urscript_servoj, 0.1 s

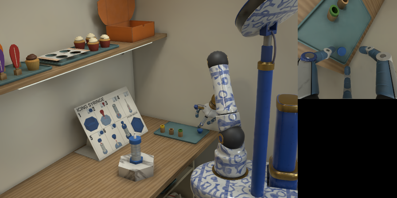R joints 54 23 -27 122 80 34 -50, 259 -453 83, 47 -34 -81, -17 -94 29, 69, tips 0 -42 146, 37 21 147, -37 21 146. Torso joints 526. Camera -40 1457 940, 29 -89 -35, -96 -29 -4
servoj([0.9494, 0.4096, -0.4724, 2.1351, 1.3938, 0.5885, -0.8783])
rq_move(132)
set_thumb([0.000, -0.042, 0.146])
set_index([0.037, 0.021, 0.147])
set_middle([-0.037, 0.021, 0.146])
set_torso([0.526])

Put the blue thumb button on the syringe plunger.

servoj([0.9651, 0.4719, -0.4399, 2.1229, 1.4893, 0.5785, -0.9600])
rq_move(146)
set_thumb([0.000, -0.038, 0.146])
set_index([0.033, 0.019, 0.147])
set_middle([-0.033, 0.019, 0.146])
